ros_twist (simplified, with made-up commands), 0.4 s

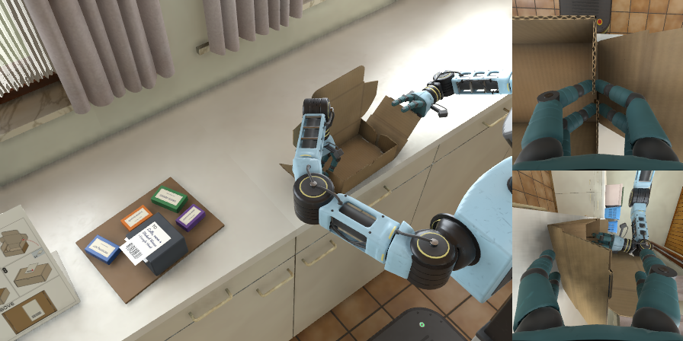R 508 -174 100, -6 99 -13, 0 13 99, 112, tips 19 -66 131, 19 66 131, -19 66 131, -19 -66 131. L 523 115 45, -20 0 -98, -3 100 0, 0, tips 19 2 128, 19 -11 127, -19 -7 125, -19 7 124. Base. Camera -144 752 1119, 56 -34 -76, -57 -82 -5

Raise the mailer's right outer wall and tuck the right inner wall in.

right_twist: {linear: {x: 0.029, y: 0.061, z: -0.002}, angular: {x: 0.38, y: 0.01, z: 0.00}}
right_gripper: {position: 0.112}
right_thumb: {thumb_x: 0.000, thumb_y: 0.000, thumb_z: 0.000}
right_index: {index_x: 0.000, index_y: 0.000, index_z: 0.000}
right_middle: {middle_x: 0.000, middle_y: 0.000, middle_z: 0.000}
right_ring: {ring_x: 0.000, ring_y: 0.000, ring_z: 0.000}
left_twist: {linear: {x: 0.000, y: 0.000, z: 0.000}, angular: {x: 0.00, y: 0.00, z: 0.00}}
left_gripper: {position: 0.000}
left_thumb: {thumb_x: 0.000, thumb_y: 0.000, thumb_z: 0.000}
left_index: {index_x: 0.000, index_y: 0.000, index_z: 0.000}
left_middle: {middle_x: 0.000, middle_y: 0.000, middle_z: 0.000}
left_ring: {ring_x: 0.000, ring_y: 0.000, ring_z: 0.000}
cmd_vel: {linear: {x: 0.000, y: 0.000}, angular: {z: 0.000}}
